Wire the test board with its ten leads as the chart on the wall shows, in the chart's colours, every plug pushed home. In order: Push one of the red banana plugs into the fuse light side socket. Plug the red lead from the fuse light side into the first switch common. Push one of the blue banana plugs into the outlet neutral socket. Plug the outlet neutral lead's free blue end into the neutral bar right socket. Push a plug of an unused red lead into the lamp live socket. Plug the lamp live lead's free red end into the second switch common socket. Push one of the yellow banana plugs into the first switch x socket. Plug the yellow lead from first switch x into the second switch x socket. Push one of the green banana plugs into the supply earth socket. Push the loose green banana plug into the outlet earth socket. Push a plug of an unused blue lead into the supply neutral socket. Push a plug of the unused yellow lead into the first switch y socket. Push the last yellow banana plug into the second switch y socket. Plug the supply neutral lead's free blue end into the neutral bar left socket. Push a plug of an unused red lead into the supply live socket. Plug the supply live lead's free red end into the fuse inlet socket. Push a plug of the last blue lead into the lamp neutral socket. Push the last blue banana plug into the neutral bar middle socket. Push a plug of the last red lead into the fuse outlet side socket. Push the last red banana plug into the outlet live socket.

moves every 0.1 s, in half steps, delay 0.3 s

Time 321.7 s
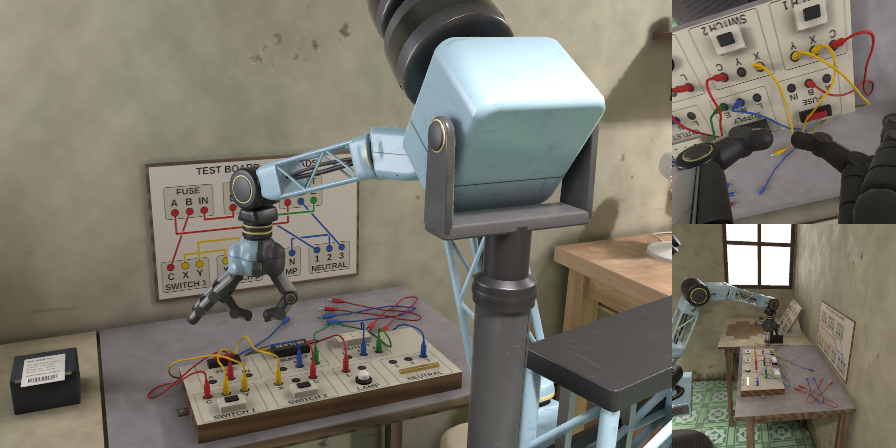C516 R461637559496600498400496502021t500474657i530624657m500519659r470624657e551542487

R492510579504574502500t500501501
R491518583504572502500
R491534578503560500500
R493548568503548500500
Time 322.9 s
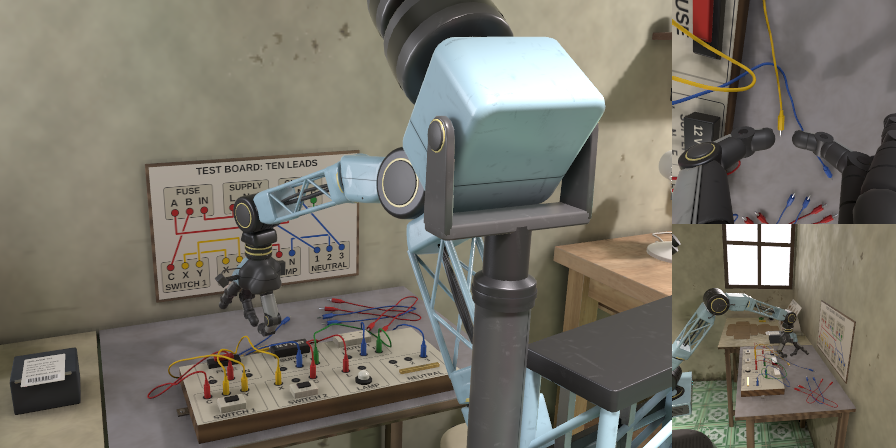C516 R458658591496600505445494584020t500477658i530625657m500520660r470625657e537555507

R500500500
hold
hold
R500514500
R500528500
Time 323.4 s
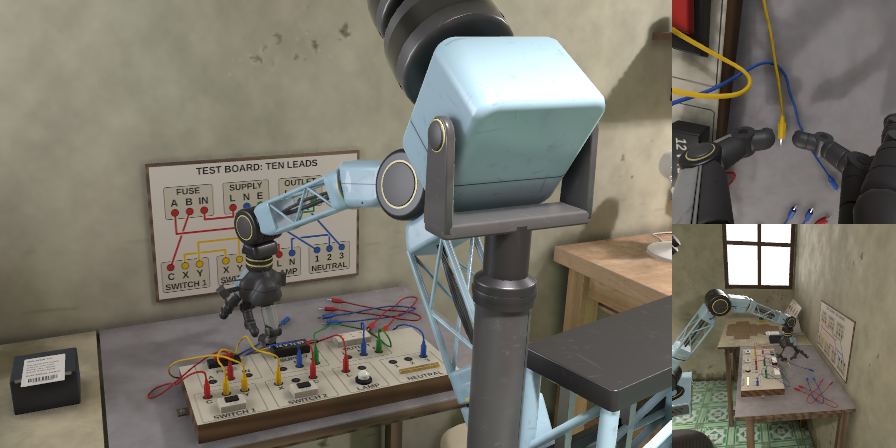C516 R458663591496600505445493583020t500477658i530625657m500520660r470625657e537556509

R500538500
R500532500
R500524500
R500516500
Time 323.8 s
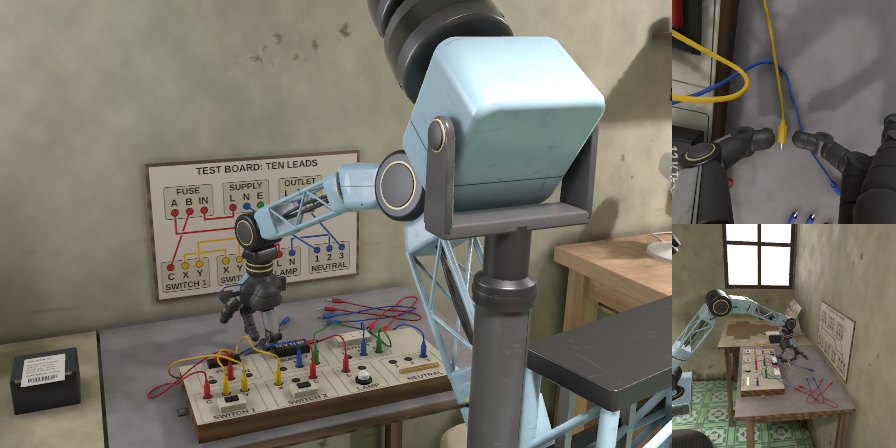C516 R458667591496600505445493583020t500477658i530625657m500520660r470625657e537557509

hold
hold
R500502500
R500500500t500502500m500498500
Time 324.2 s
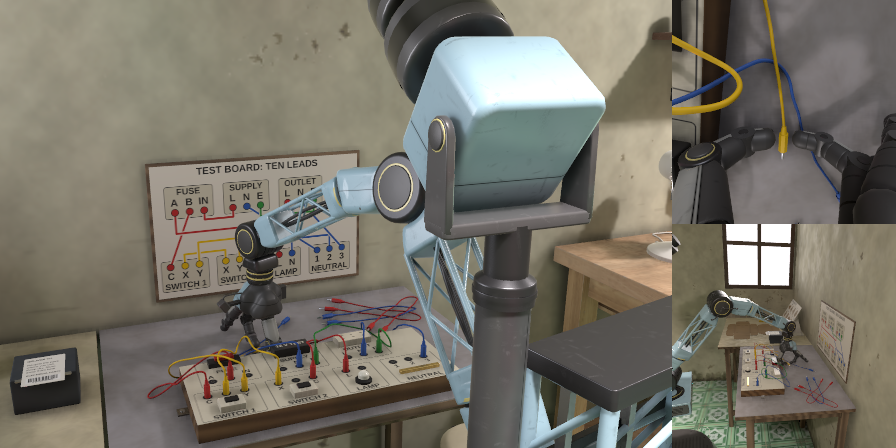C516 R458671591496600505445493583020t500477658i530625657m500520660r470625657e536558511

Rt500505500m500495500
Rm500495500
Rt500504501m500495500
Rt500503501m500495500
Rt500503500m500495500
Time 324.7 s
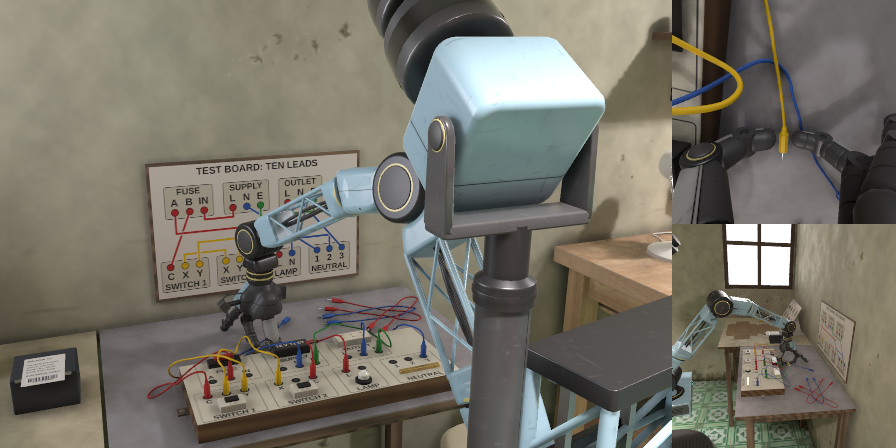C516 R458671591496600505445493583014t500480657i530625657m500517660r470625657e536558511

Rt500499500m500499500
Rt500500499i500497502m500497498r500497502
Rt500503498i500493506m500494496r500493506
Ri500493506m500494497r500493506
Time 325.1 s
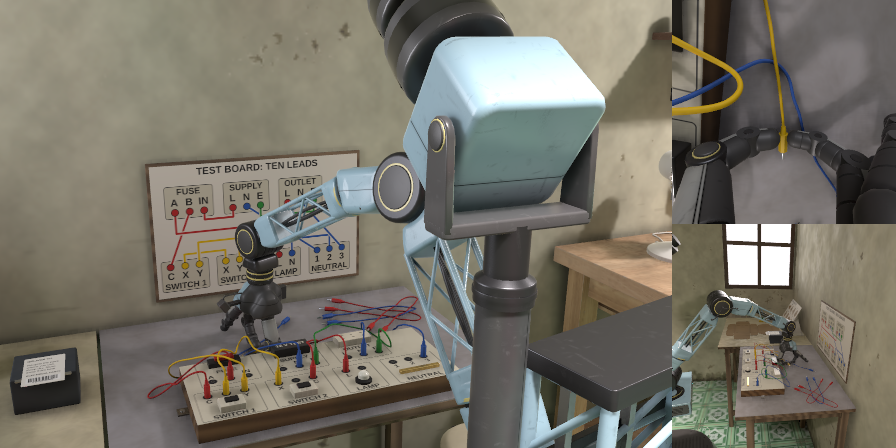C516 R458671591496600505445493583007t500483658i530625657m500513661r470625657e536558511

Ri500492506r500492506
Ri500492506r500492506
Ri500492505r500492506
Ri500492505r500492505
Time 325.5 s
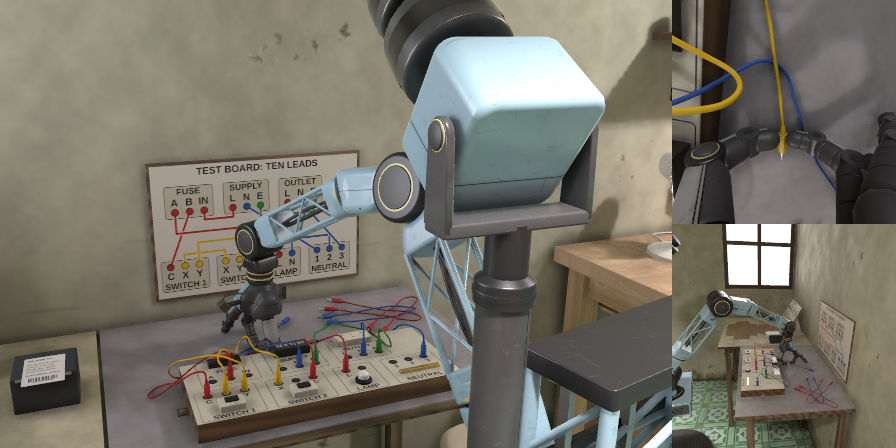C516 R458671591496600505445493583006t500483657i530618662m500512660r470618662e536558511

Ri500493504
R500498500i500499501r500499501
R500494500i500503498r500503498
R500488500i500505497r500504498
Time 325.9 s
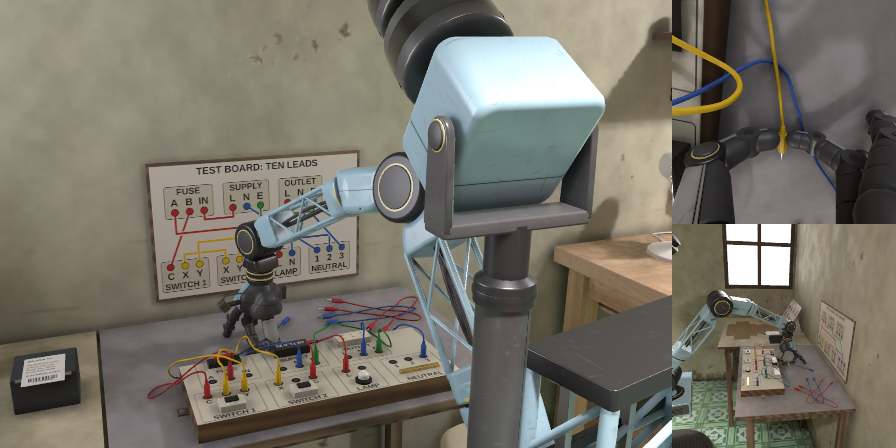C516 R458671591496600505445493583006t500483658i530609668m500512660r470610669e536558511

R500474500t500503499r500503498
R500456500
R500434500t500504498i500499501m500494497
R500418500i500498502m500493497r500498501
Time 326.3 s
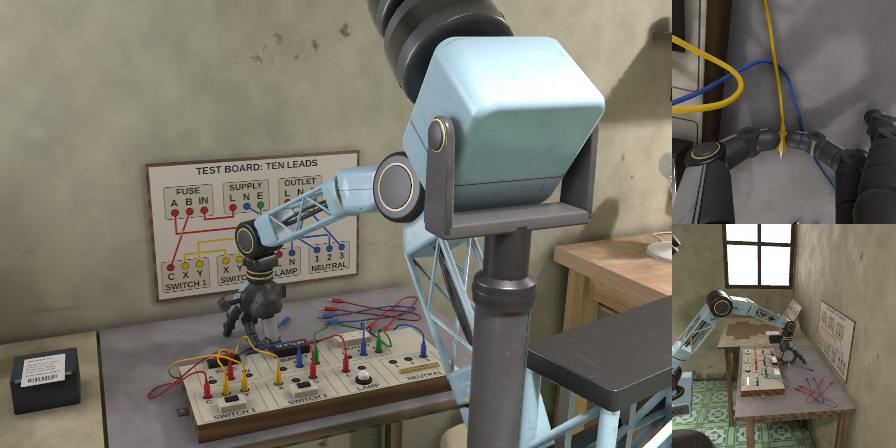C516 R458670591496600506445493583005t500483657i530610668m500511659r470611668e536558510

R499410499t500505498i500496502m500492496r500497502
R493408493499500501500i500496502m500491496r500496502
R481420480497502506500t500506497i500496502m500490495r500496503
R464434465494504511500t500507496i500497502m500489494r500495503
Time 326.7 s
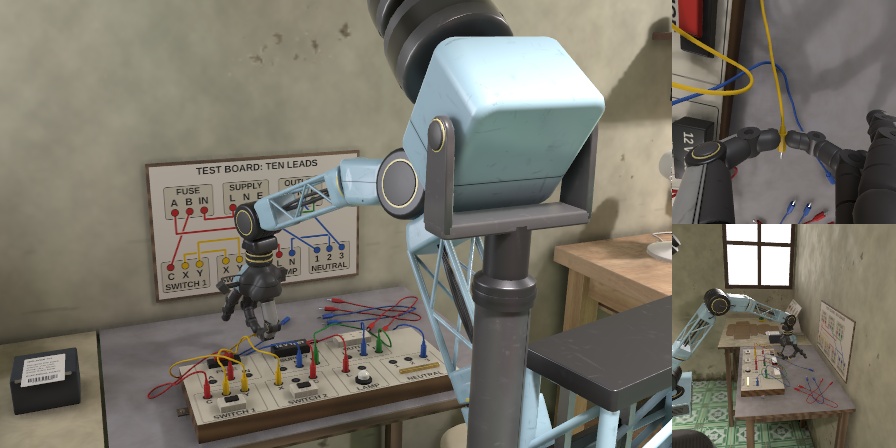C516 R458658591496600506445493583005t500484657i530611668m500511660r470611667e537555507

R452452449488504517500t500508496i500496503r500495503
R442472442485506522500i500495503m500488493r500497502
R438486435485508528500t500509496i500495503m500487493r500496502
R434494430485508531500
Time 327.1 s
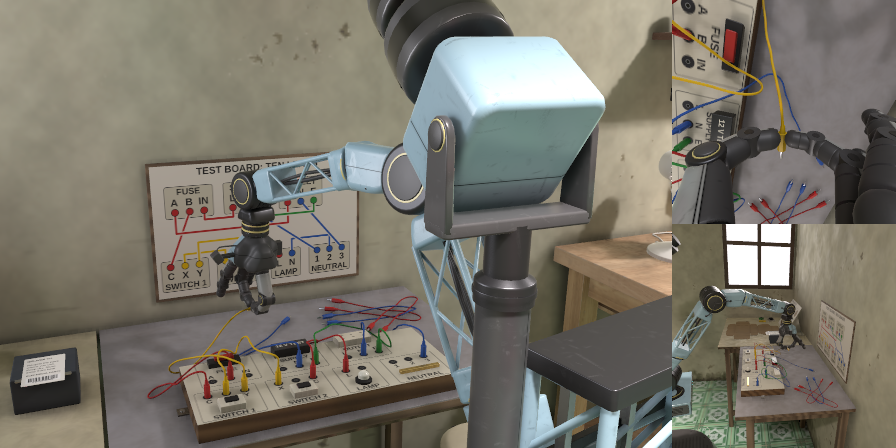C516 R455642587492600504447492584004t500484658i530606670m500511660r470607671e539552502

R434500430484508532500t500509495i500496502m500485491r500497501e523490492
R434502433484508532500i500496502r500496502e524490494
R432500432485508534500i500496502r500495502e523490492
R433498429485508534500
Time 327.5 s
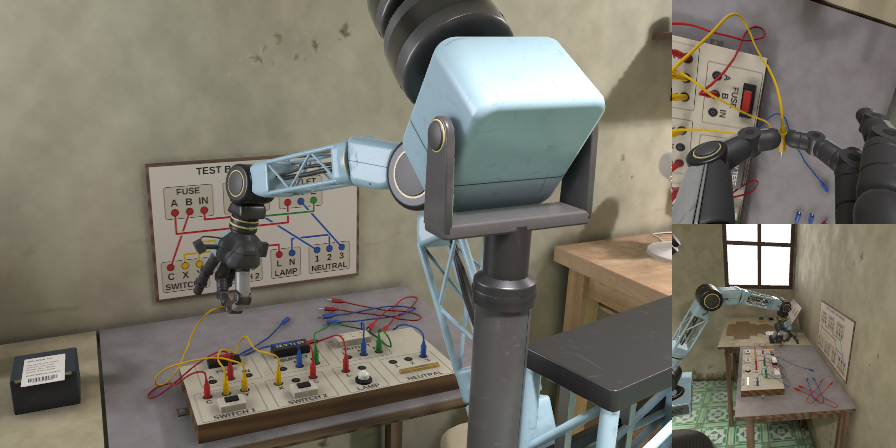C516 R442637574475597496452491587004t500484658i530601674m500511660r470601673e541550499

R434504430486508532500
R435510432488508531500
R439518436491506525500i500498500r500499501
R448526445492506521500
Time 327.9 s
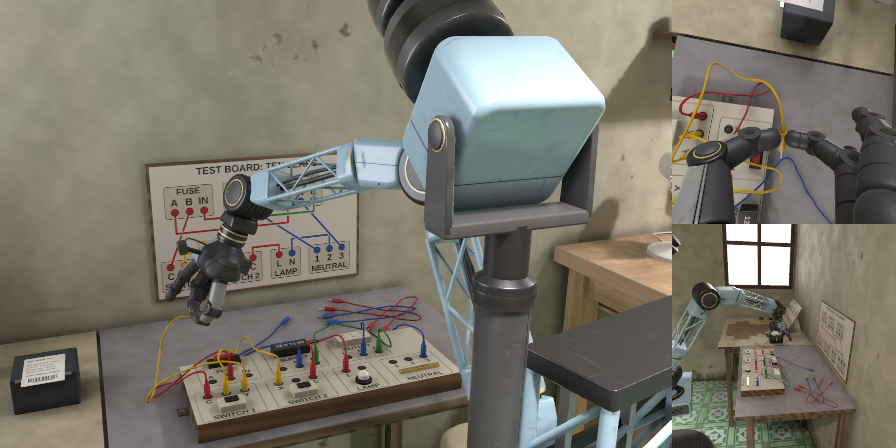C516 R427637560455588489458490590004t500484658i530597676m500511660r470596676e545548497

R463534461494504514500
R481542477497502508500
R493548493
R499550499
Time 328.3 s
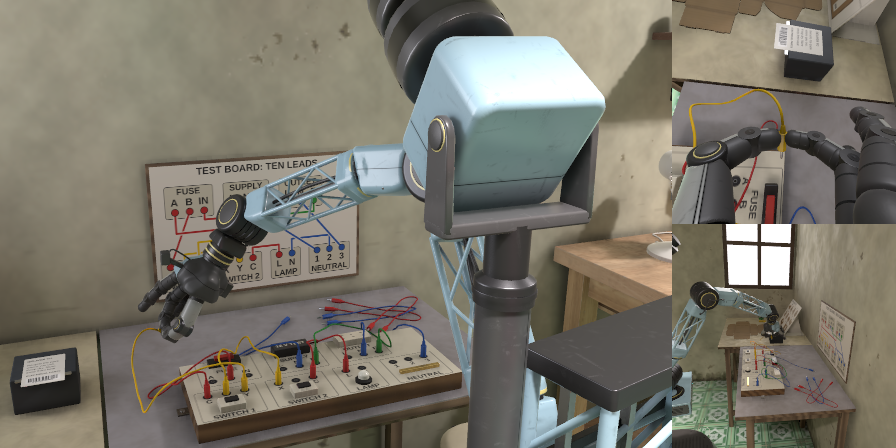C516 R415640548440579486464490593004t500484658i530594676m500511660r470595676e546547496

R500544500
R501538499
R501526499
hold
